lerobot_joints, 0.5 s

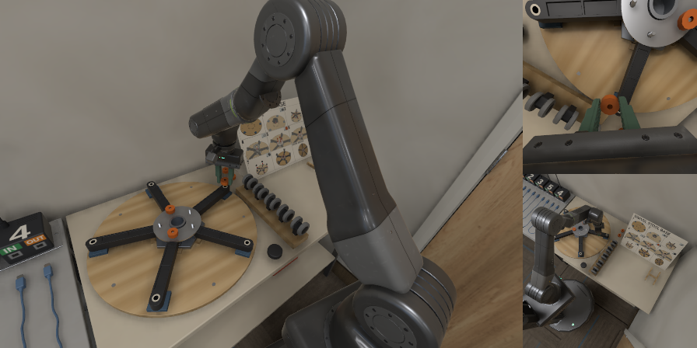R joints -18 49 76 0 56 -125, 614 111 125, 0 0 -100, 60 80 0, 29. Torso joints 462. Base. Camera 14 311 641, 69 -39 -61, -43 -90 9
{"j1.pos": -18.1, "j2.pos": 48.5, "j3.pos": 75.5, "j4.pos": -0.3, "j5.pos": 56.0, "j6.pos": -124.6, "grip.pos": 26, "t1.pos": 461.8, "forward.pos": 0.0, "left.pos": 0.0, "turn_left.pos": 0.0}

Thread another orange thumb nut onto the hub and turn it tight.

{"j1.pos": -29.7, "j2.pos": 51.1, "j3.pos": 73.8, "j4.pos": 0.2, "j5.pos": 54.9, "j6.pos": -158.6, "grip.pos": 13, "t1.pos": 461.8, "forward.pos": 0.0, "left.pos": -0.1, "turn_left.pos": 0.0}
